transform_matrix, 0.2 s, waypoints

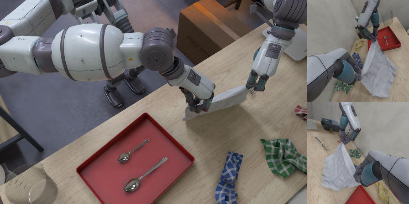R 801 -129 1067, 0 0 -100, 85 53 0, 0, tips 19 54 152, 30 61 155, 5 61 154. L 854 76 1068, 1 0 -100, -55 84 -1, 0, tips 21 -50 153, 28 -68 155, 4 -58 154. Base. Camera 1067 -472 1790, -41 29 -87, 58 81 0
right matrix: -0.529 0.849 0.003 0.801 0.849 0.529 0.001 -0.129 0.000 0.003 -1.000 1.067; gripper: 0.000; thumb: 0.019 0.054 0.152; index: 0.030 0.061 0.155; middle: 0.005 0.061 0.154
left matrix: -0.837 -0.547 0.009 0.854 -0.547 0.837 -0.001 0.076 -0.006 -0.006 -1.000 1.068; gripper: 0.000; thumb: 0.021 -0.050 0.153; index: 0.028 -0.068 0.155; middle: 0.004 -0.058 0.154
base: 0.000 0.000 0.000

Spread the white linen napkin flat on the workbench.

right matrix: -0.573 0.819 -0.004 0.782 0.819 0.573 0.006 -0.124 0.007 0.000 -1.000 1.091; thumb: 0.026 0.084 0.137; index: 0.028 0.039 0.144; middle: 0.007 0.051 0.148
left matrix: -0.810 -0.586 -0.001 0.824 -0.586 0.810 0.003 0.084 -0.001 0.003 -1.000 1.091; thumb: 0.026 -0.084 0.138; index: 0.029 -0.043 0.144; middle: 0.007 -0.049 0.148
